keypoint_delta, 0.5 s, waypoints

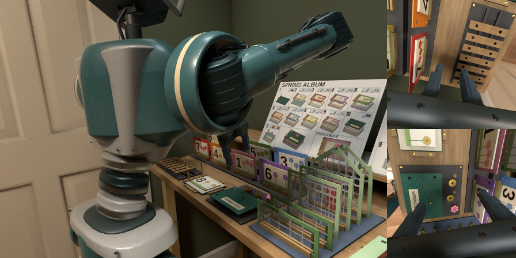R 130 259 799, 18 97 18, 68 -26 69, 94. L -44 264 1156, 4 100 2, -86 5 -51, 30. Base. Camera 409, -2 20 98, 100 7 0

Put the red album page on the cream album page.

L557511548503500503496500498 B500500500
